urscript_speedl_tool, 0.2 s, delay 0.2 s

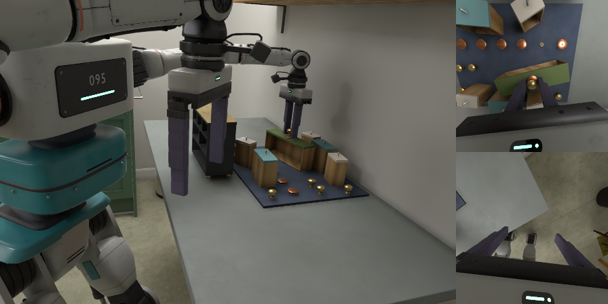R -32 236 528, 0 100 0, -36 0 -93, 128. L 251 378 1219, 0 100 0, -45 0 89, 34. Base. Camera 497, 2 36 93, 100 -6 0

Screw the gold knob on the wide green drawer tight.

speedl(in_tool([0.000, 0.000, 0.000, 0.00, 0.00, 0.00]), a=5) # right
rq_move(0) # right
speedl(in_tool([0.000, -0.001, -0.005, -0.01, -0.01, -2.18]), a=5) # left
rq_move(187) # left
set_base([0.000, 0.000, 0.00])
